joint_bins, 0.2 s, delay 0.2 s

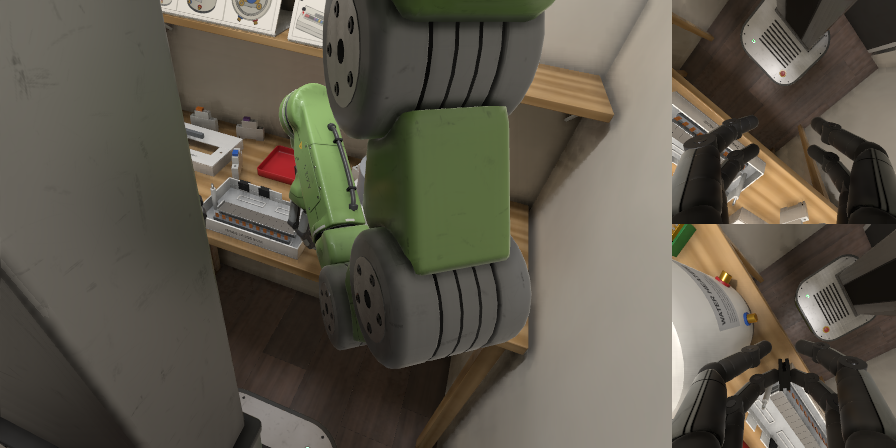R joints -37 -34 55 92 105 158 -4, 317 -52 906, 1 -12 -99, -86 50 -7, 25, tips 19 -21 146, 18 20 147, -18 12 145, -18 -12 145. L joints -4 -61 35 134 127 139 86, 193 190 918, 0 0 -100, -71 71 0, 58, tips 18 37 146, 18 -37 147, -18 -37 146, -18 37 147. Torso joints 769. Base. Camera -196 -233 1442, 70 20 -68, 35 -93 8

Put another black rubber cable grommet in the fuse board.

124 159 143 62 153 93 138 52 128 128 128 128 128 128 128 128 128 128 128 128 128 128 128 128 128 128 128 118 128 128 128 128 128 128 128 128 128 128 128 128 128 128 128 128
